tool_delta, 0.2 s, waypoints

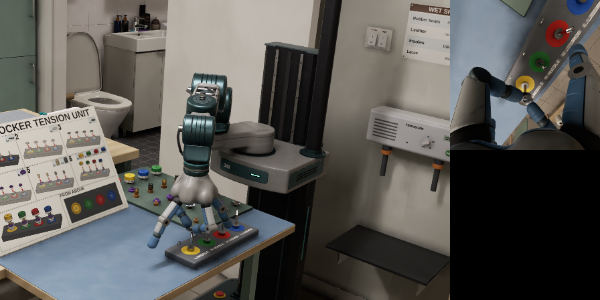R -23 659 1369, 1 100 0, 62 0 -79, 17, tips 0 -18 127, 109 0 149, 0 18 127, -109 0 149. Base. Camera 722, 3 31 95, 100 -9 0

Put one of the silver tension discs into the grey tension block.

R500500504500500500497t500501499i500500500m500498499r500500500 B500500500
